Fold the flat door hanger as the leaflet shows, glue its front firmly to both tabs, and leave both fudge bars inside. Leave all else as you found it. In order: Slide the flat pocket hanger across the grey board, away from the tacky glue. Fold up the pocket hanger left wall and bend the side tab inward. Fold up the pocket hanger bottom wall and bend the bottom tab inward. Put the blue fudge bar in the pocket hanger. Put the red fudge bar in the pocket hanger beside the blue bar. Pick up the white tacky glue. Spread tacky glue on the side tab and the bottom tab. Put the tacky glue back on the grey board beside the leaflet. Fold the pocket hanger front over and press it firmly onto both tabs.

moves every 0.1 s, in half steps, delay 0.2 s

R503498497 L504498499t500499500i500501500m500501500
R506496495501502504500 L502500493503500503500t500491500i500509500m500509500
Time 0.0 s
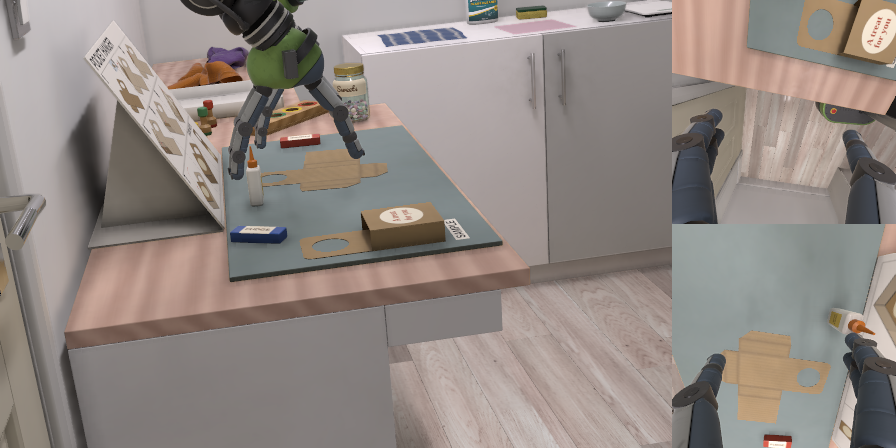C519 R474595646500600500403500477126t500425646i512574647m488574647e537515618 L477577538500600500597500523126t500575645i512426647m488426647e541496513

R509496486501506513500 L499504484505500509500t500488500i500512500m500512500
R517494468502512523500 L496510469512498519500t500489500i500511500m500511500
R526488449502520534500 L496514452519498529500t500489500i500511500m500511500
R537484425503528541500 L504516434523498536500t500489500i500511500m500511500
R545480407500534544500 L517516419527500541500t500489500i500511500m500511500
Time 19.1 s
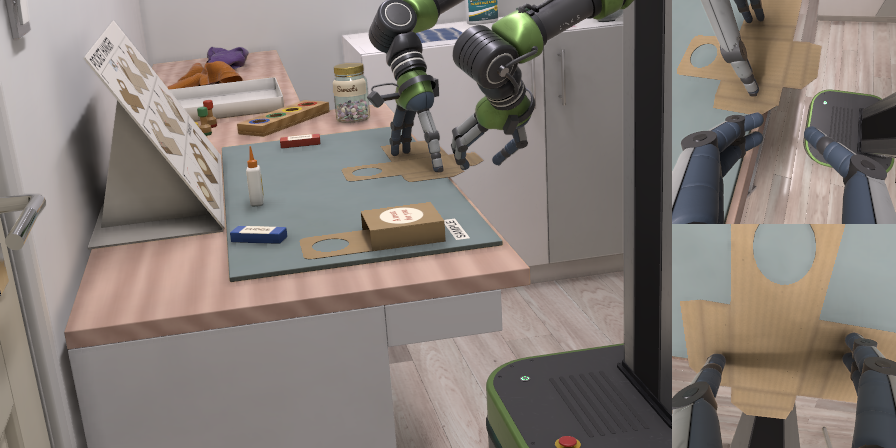C519 R522618677499600500462500592126t500425645i512574647m488573646e581530739 L547614647472580553595517525045t500531645i512470646m488470646e618529642

R481468504487442509500t500498500i500501500m500502500 L503510503505498506500
R476474503483428511500t500498499i500502499 L503512503507496507500
R470480503481418512500 L504512502507496507500
R467488503481412512500 L504512504507496507500
R467496503481410512500t500499500 L504512504508496506500
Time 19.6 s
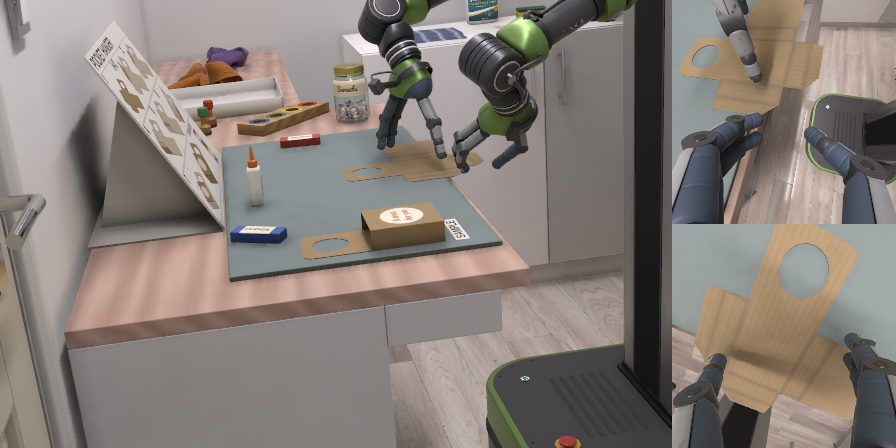C519 R520613677495600492434503575126t500426646i512573647m488574647e579530739 L547616647468577555594519527045t500531645i512470646m488469646e618529642

R467502503481410512500 L504512504507496505500
R469506504480412511500 L503512503505496506500
R472514505481420512500 L504512502504498504500
R477522502484434509500 L501514501503498503500
R484526501488452508500 L501514501
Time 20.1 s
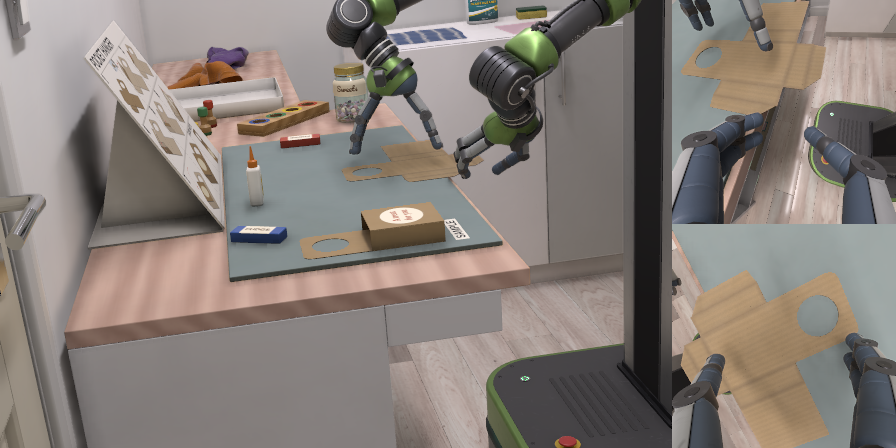C519 R512612677498597474401502515126t500425646i512574646m488574647e566527733 L547618648463572559592522531045t500531645i512470646m488469646e617529643

R490526501493470504500 L501512501
R496522501497484503500 L503510500
R499516501 L503506500
R500508500 L501504501
hold
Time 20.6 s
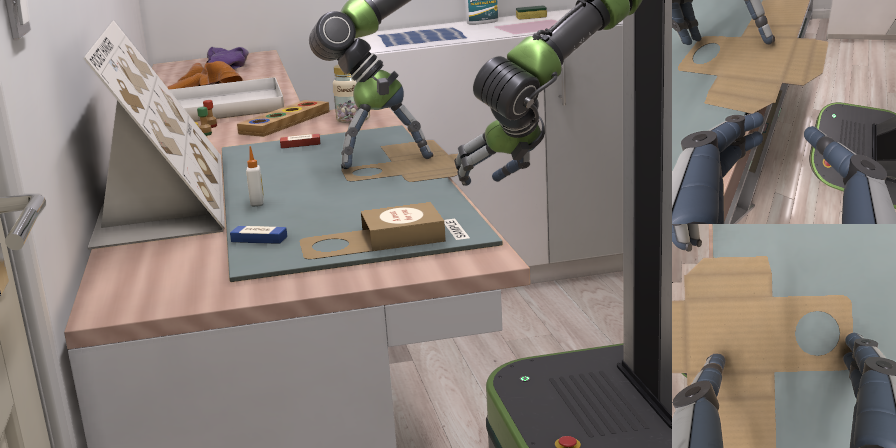C519 R508618677504594466402497480126t500425646i512574646m488574647e556523728 L547621648462571559592523532045t500531645i512470646m488469646e616529642

Rt500502500
hold
hold
R503508503t500503501 L500508503501496504500
R503510503t500503502 L501518507504494507500
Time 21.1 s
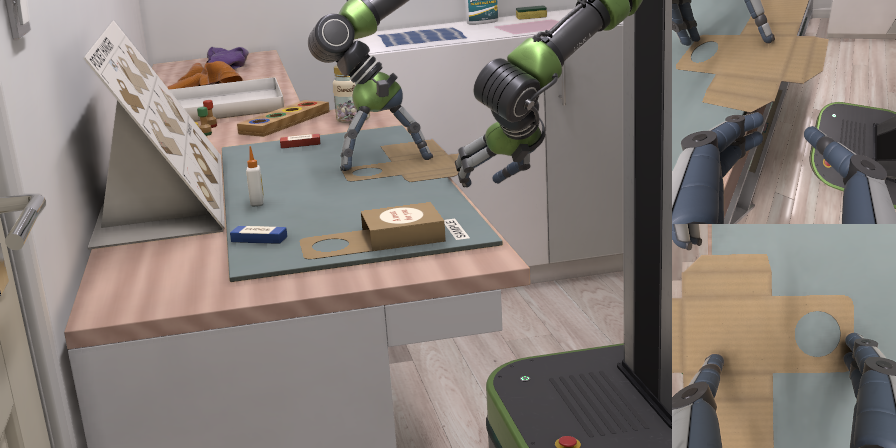C519 R508618677504594466402497479126t500423645i512574646m488574647e555522727 L547622648462571559592523532045t500531645i512470646m488469646e616529642

Rt500504502 L501530513505490512500
Rm500499500 L498534515507488513500
Rt500505502 L495524521505488512500
L492510524502492509500
L491490522497496506500
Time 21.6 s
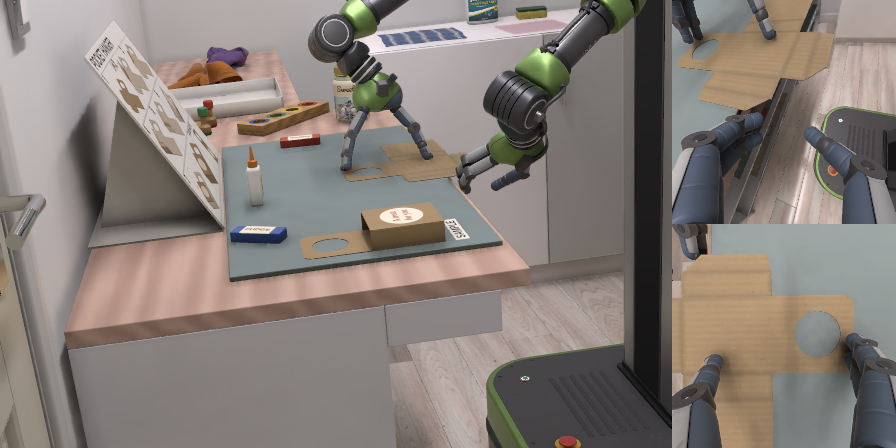C519 R508618677504594466402497479126t500423645i512574646m488574646e554522727 L547626650454567559589527538044t500531645i512469646m488470646e615529642

L490474515492500500500
Rt500505503 L487462509482502495500m500497501
Rm500498501 L484456506473504492500m500496501
Rt500506503 L484458509467506487500
L483460511464508484500
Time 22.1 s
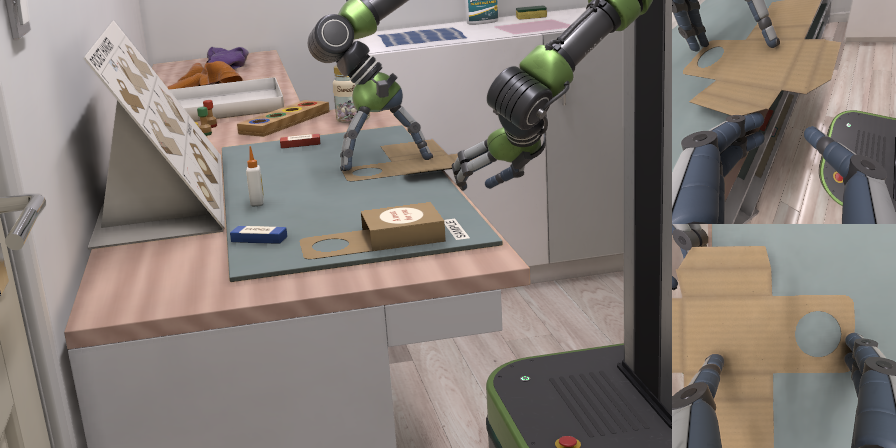C519 R508618677505594466402497479126t500424645i512574646m488575646e554522727 L545624653451567555586531540044t500531645i512470646m488471646e620529643

R501510501500500503500 L484464515461508482500m500500499
R501510501t500506502m500497501 L482466519461508482500m500501500
L481468526463508480500i500499501
Rt500507502 L482472530461506479500
L483478538463504477500
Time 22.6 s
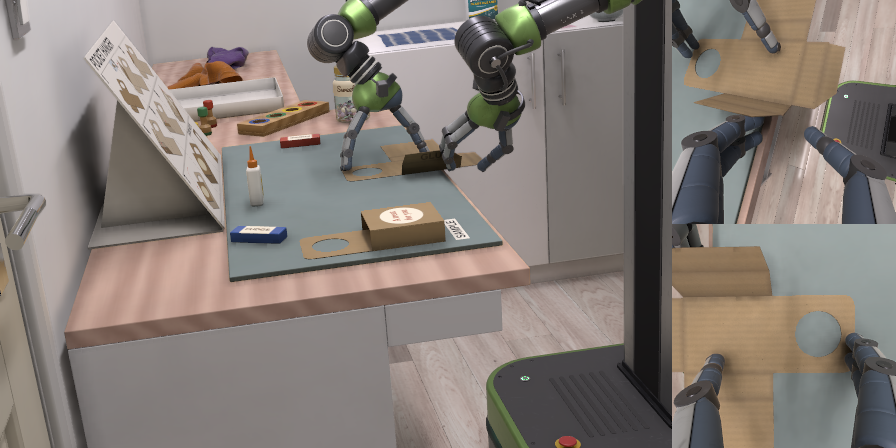C519 R508618677505594466402498479126t500424645i512574646m488575646e554522727 L542616655462586536592529526045t500531645i512470646m488469646e625528637

Rm500497502 L484486545463504477500
Rm500496502 L487494550465504477500
L490504551467502476500
Rt500507503m500496502 L491512544477502475500
Rt500508503 L492518535487502474500
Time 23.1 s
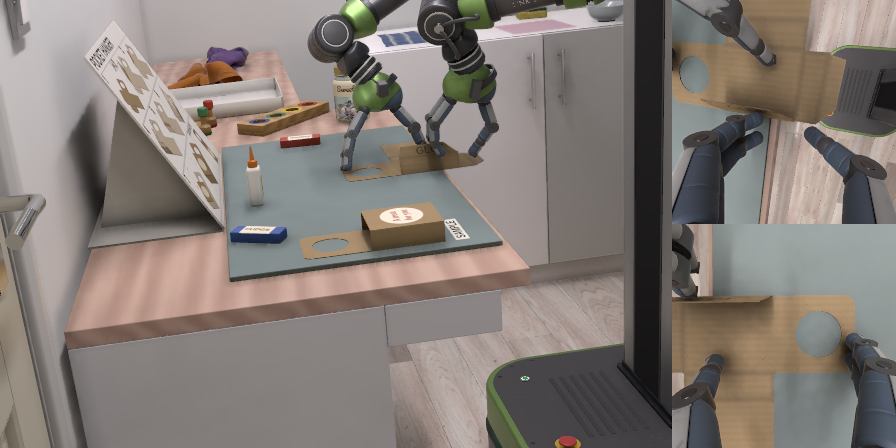C519 R508618677505594466402497479126t500424645i512574646m488575646e554522727 L538612663479597510597519515045t500531645i512469647m488470647e612530632

Rm500496502 L495518524497502476500i500501499
Rt500508504 L497516514501500480500
Rm500495502
Rt500509504 L500504503503500494500
hold
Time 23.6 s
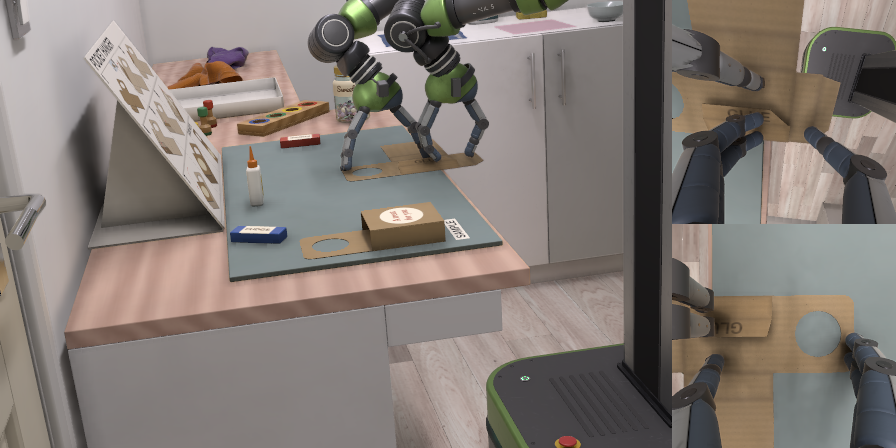C519 R508618677505594466402497479126t500424645i512574646m488575647e554522727 L537616670497600499599503513044t500531645i512470647m488470647e596530638

hold
L500500500
Rt500509503 L500498500499500501500
Rt500510503 L500492497498500507500
L503486492497500514500
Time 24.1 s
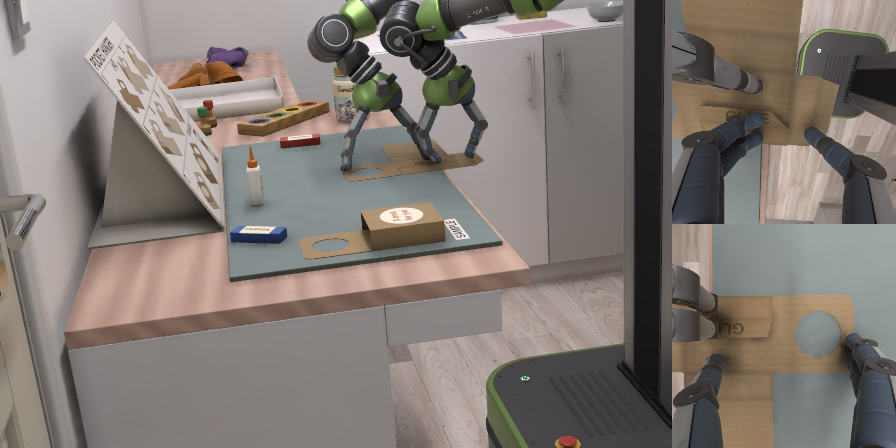C519 R508618677505594466402497479126t500424645i512574646m488575647e554522727 L537616671500600500599500513044t500531645i512470646m488470647e595530638

L507478478498500521500
L510472464496498525500
Rt500510504 L509474454496494523500
L507482455497488517500
Rm500494502 L504492469498476510500
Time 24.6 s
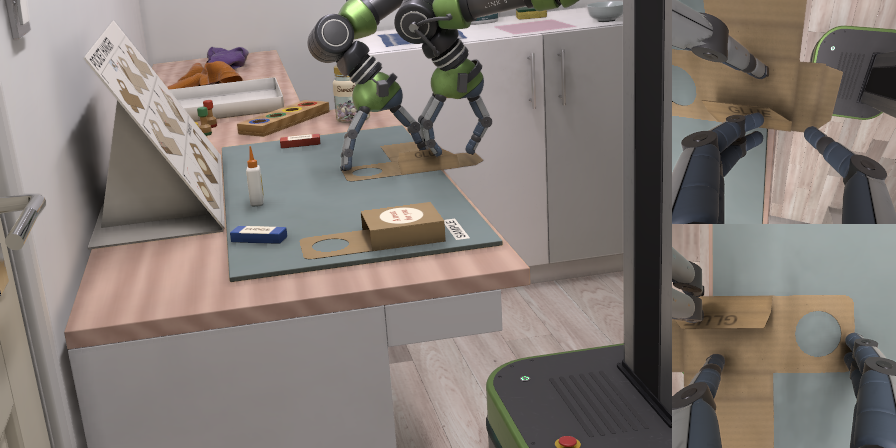C519 R508618677505594466402497479126t500425645i512574646m488575647e554522727 L538612666487599498598514513044t500531645i512470646m488470647e603531635

L502498485498466507500
L502500496498458504500
L501502499498456504500
Rm500494502 L501502501497458506500
L504504504494460511500
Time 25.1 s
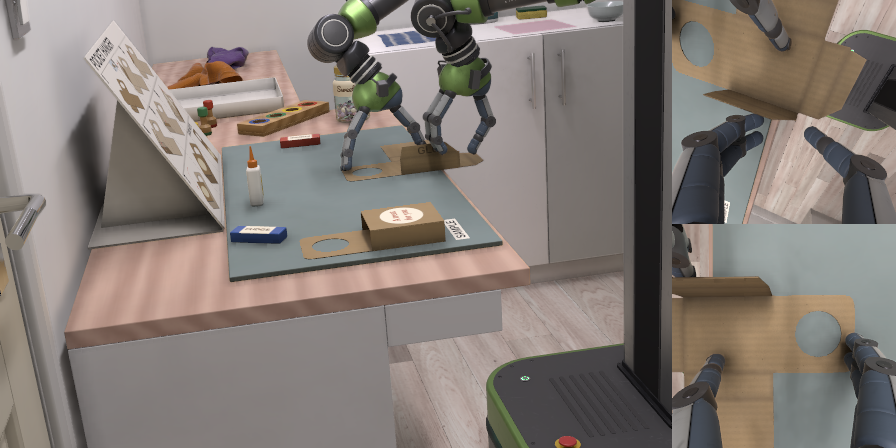C519 R508618677505594466402497479126t500424645i512574646m488575646e554522727 L538611661481598493592521534044t500531645i512470646m488470647e611530632

L505506509491462517500
L505506512488464519500
L505506512485464519500
Rt500511504m500493502 L504506510485464516500
L500506511487466515500
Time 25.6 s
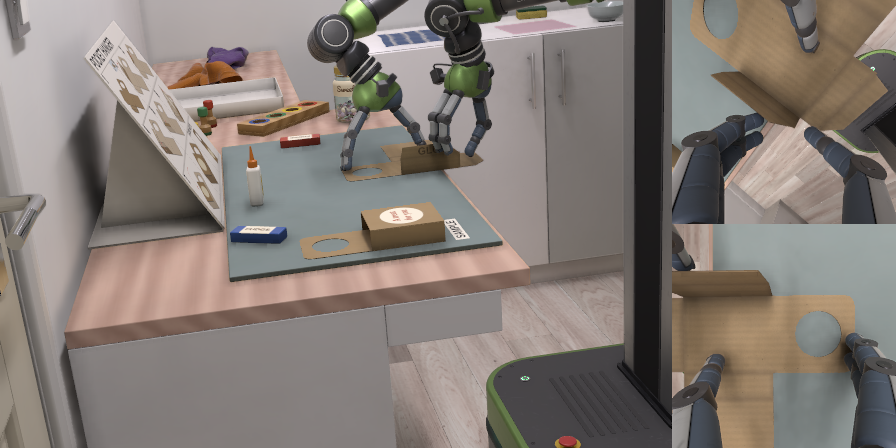C519 R508618677505594466402498479126t500425645i512574646m488575646e554522727 L539612662475595480575532558044t500531645i512470646m488470647e615530630

L493504510490470512500
Rm500493503 L480502505
L472500499500496503500
Rm500492503 L475500496500514500500
Rm500492503 L483500497500530500500
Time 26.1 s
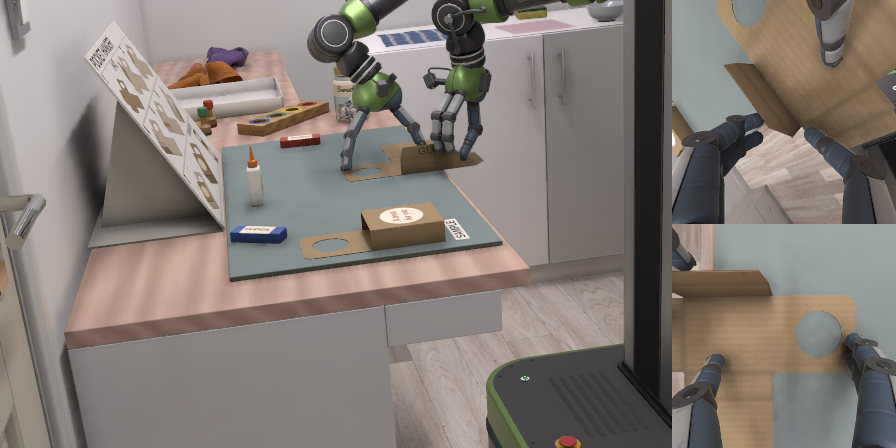C519 R508618677505594466402498479126t500425645i512574646m488575646e554522727 L537613663472590466557544569044t500531645i512470646m488470647e614530628

L492500500499540501500
L496498501497542503500
L498498504497544503500
L497498506498544504500
Rm500492503 L498500507497544503500
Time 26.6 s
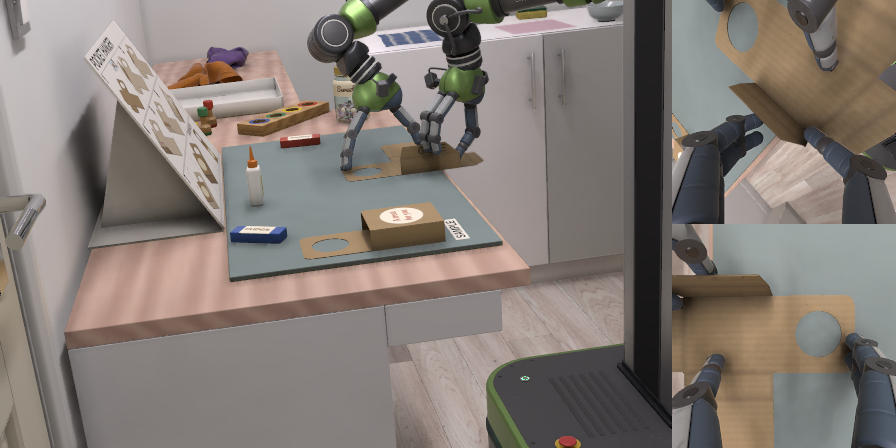C519 R508618677505594466402498479126t500425645i512574646m488575646e554522727 L534613663464589473572545553044t500531645i512470646m488470647e613530629

Rt500511505m500492504 L498502507499544501500
Rm500491504 L498504507502542496500
L498506504503540489500
Rt500511504 L497508503504532480500
L499512501505524473500i500501501
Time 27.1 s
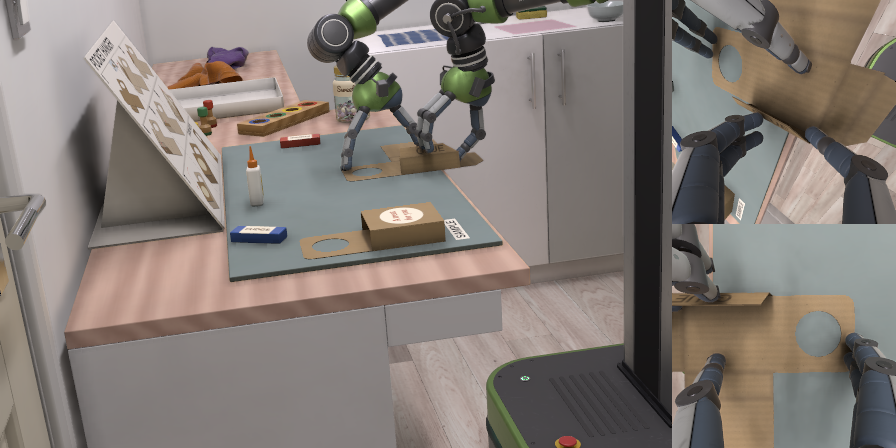C519 R508618677505594466402498479126t500425646i512574646m488574647e554522727 L533613665457589487585545527046t500532646i512469646m488470647e615529628

Rt500511503 L497512500507510466500
L497512497507500461500
Rm500491503 L496510496507494458500
L494510497507492458500i500501500
L496508498507494463500
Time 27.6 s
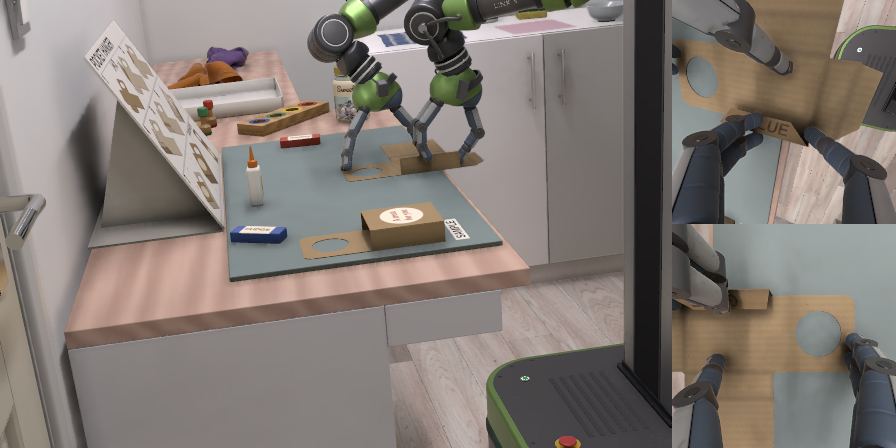C519 R508618677505594466402498479126t500425646i512574646m488574647e554522727 L533615665478597496596523518045t500531645i512469647m488470647e606530633

L497506500505496473500i500501499
L499502499503498483500
Rt500510504 Lm500499499
hold
L501500501
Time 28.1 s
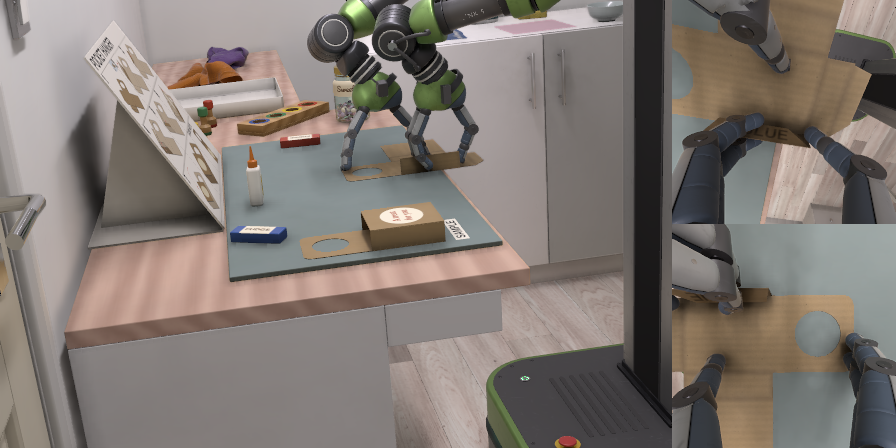C519 R508618677505594466402497479126t500425645i512574646m488574647e554522727 L532617665500600500597500522044t500531645i512470646m488470647e593530638

Rm500492502 Li500499500
L501500501500500503500
L501498501497500508500
L503496500495500515500m500500501
L504492502495500527500
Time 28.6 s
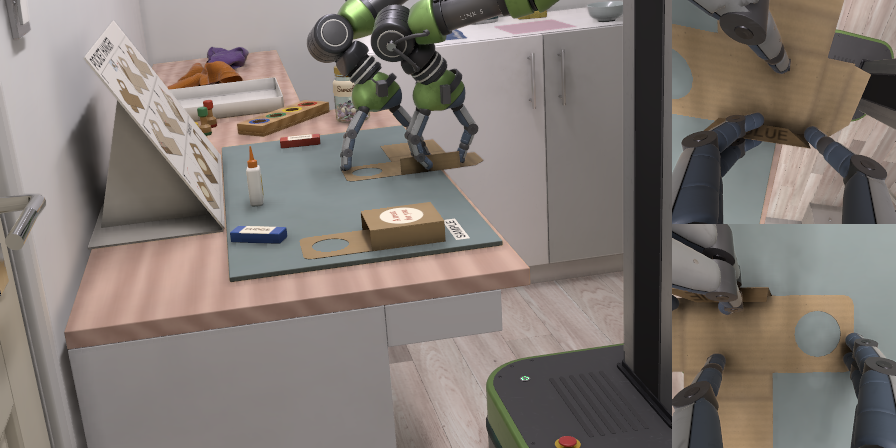C519 R508618677505594466402498479126t500425646i512574646m488574646e554522727 L532617665499600500597501522045t500531645i512470646m488469646e593530638

L504490502493502534500
Rm500492503 L506490503491502541500
L504488502490502542500i500499501
Rt500510503 L504488499491500541500
L504486499491500538500
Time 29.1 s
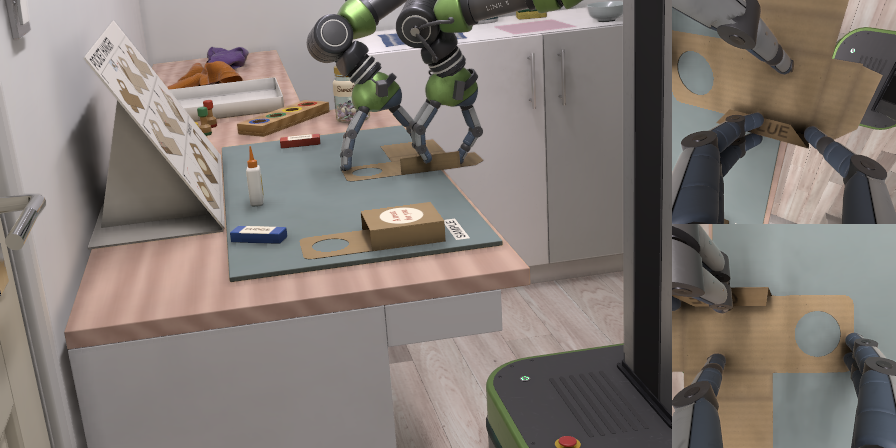C519 R508618677505594466402498479126t500425646i512574646m488574646e554522727 L533615665477597495595524521045t500531645i512470646m488469647e603531635

L504488496493498531500
L507490496496500523500
L517492498498500510500
Rm500491504 L530490500501500499500
L528486501505500485500
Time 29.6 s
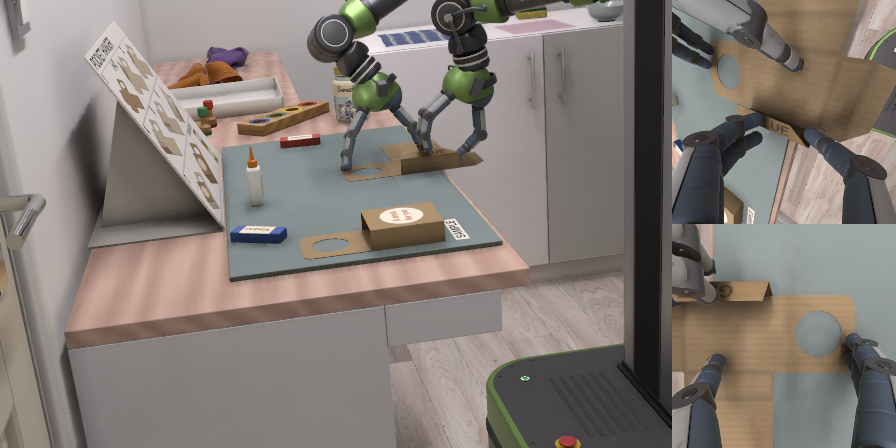C519 R508618677505594466402498479126t500425645i512574646m488574646e554522727 L533612664454588490586547519045t500531645i512469647m488469647e615529628

R503508500t500509504 L523482501507500475500
R503494500 L510482502507502472500
R501480501 L504486502504502475500
R503480500 L501492499502500485500
R504486502t500499500m500499500 L503496500
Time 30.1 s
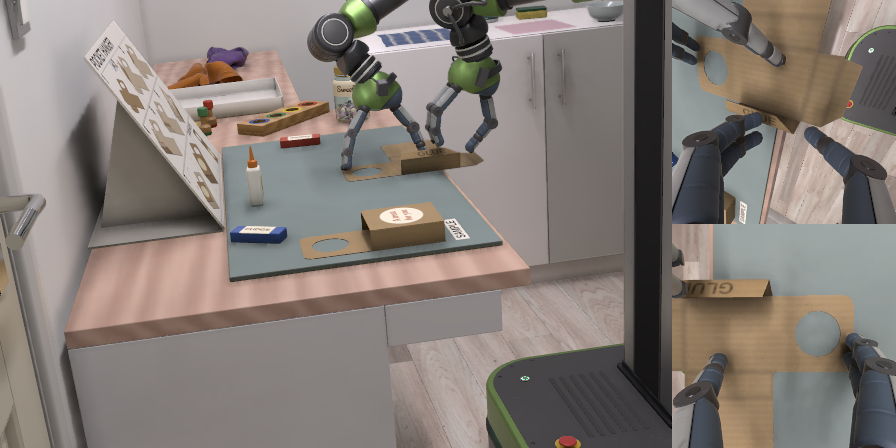C519 R508617677505594466402497479126t500429647i512574646m488572648e554522727 L538609664467594493592534520045t500531645i512469647m488469647e617529628

Rt500493497m500506497 L506498500500500497500
Rt500492497m500507497
Rt500494497
R501498501t500501499i500495500m500499499 L499500499
R502496511503496503500t500511499i500488500m500489499 L497490494501500501500
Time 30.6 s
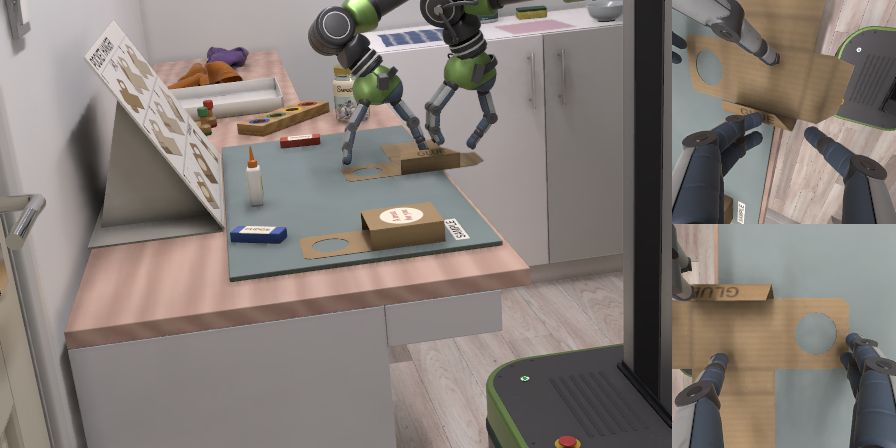C519 R508615677504594466402496479126t500427647i512574646m488572647e557524728 L538608664472596494594529520045t500531645i512469647m488469647e614530630

R510490526505490506500i500488500 L493476490504500502500
R522482548509480513500t500510499i500489499m500490499 L485454481508502503500
R536476565515470522500t500511500i500489500m500489500 L471438478512504508500
R552476577523456531500t500512500i500488500m500488500 L451432477519506509500
R568476579528444539500t500512500i500487500m500487500 L431438482526508511500
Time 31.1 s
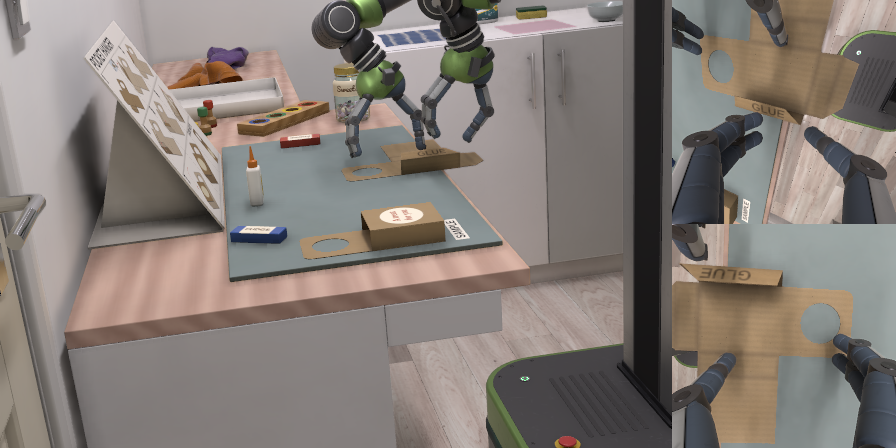C519 R510613683502595470405493471104t500438645i512559647m488560646e562525731 L536603662471596497593529521045t500531645i512469647m488469647e616529630

R579482568534436545500t500507500i500497500m500497500 L410460494532510508500
R587490553536432548500t500508500i500493500m500493500 L399488506535510503500
R589498535538430550500t500503500i500497500m500496500 L394520521534510496500
R591504522538430550500t500507500i500493500m500493500 L401546532530510488500
R593512509536430548500t500518498i500485499m500485499 L418566541525508485500
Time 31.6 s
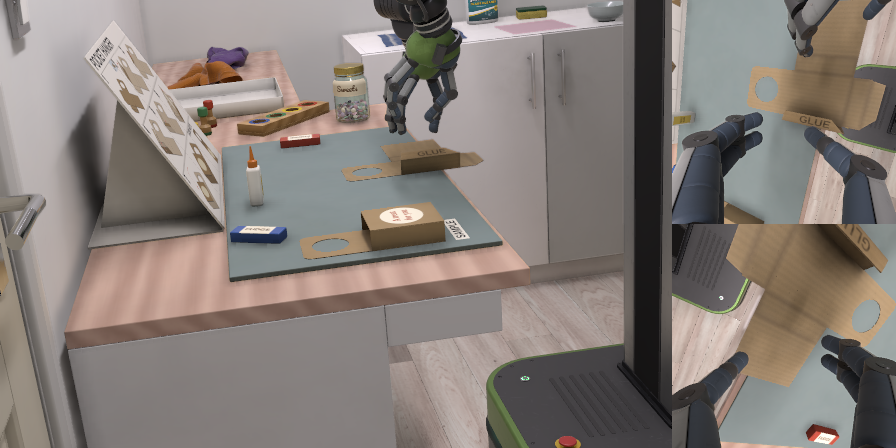C519 R526609698480597489433478429077t500453646i512547647m488547647e587531744 L518594661467592521593529521045t500531645i512469647m488469647e608530634

R595518497536430548500t500501500i500499500m500499500 L435578544519506488500
R594528478534432545500t500496500i500503500m500503500 L456580541513504491500
R591536460531436542500 L473574533509502495500
R577542445526448534500 L486556521
R562544443520460528500 L494540511
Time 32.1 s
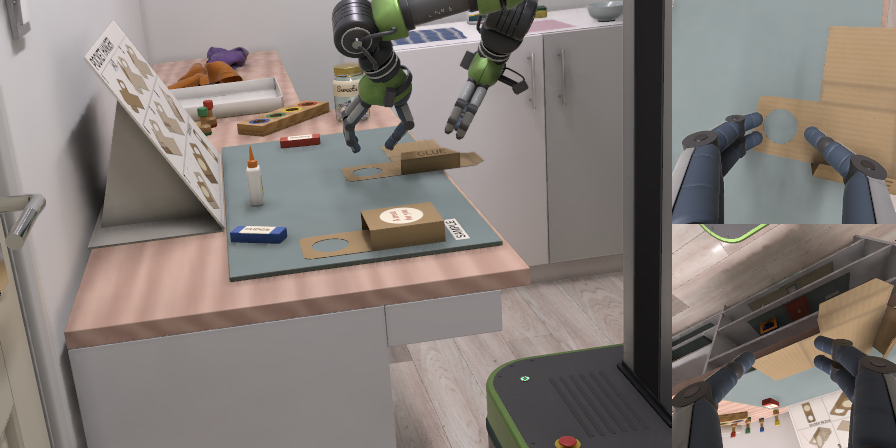C519 R545613698448586496487487402067t500457646i512542647m488542646e594529759 L502610670477590538597517520045t500531645i512469647m488469647e581528637

R543538452513474518500 L498524504
R528530469508484509500 L503514500
R513518485 Li500501499
L501508499
R500502500 Lt500502501
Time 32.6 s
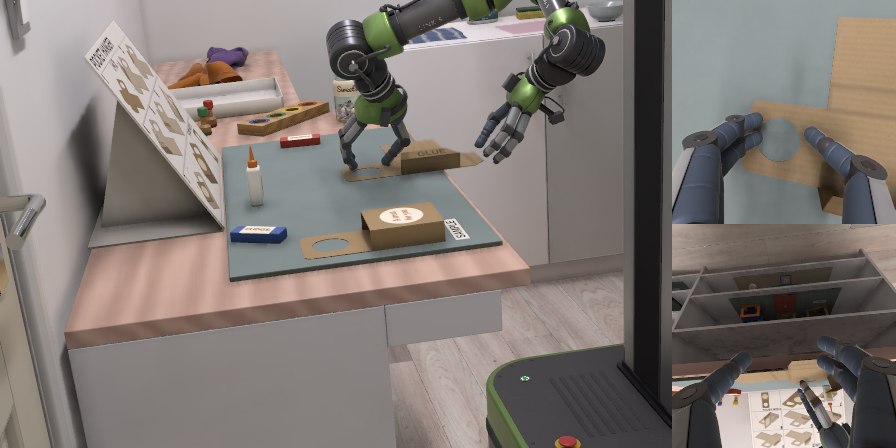C519 R556621688436576492513500401072t500455645i512544646m488544646e589530747 L501616672477589539597516520045t500531645i512469647m488469647e573526638

hold
hold
hold
R500508497t500504500i500496500m500496500 Lt500502501
R497516494t500512500i500488500m500488500
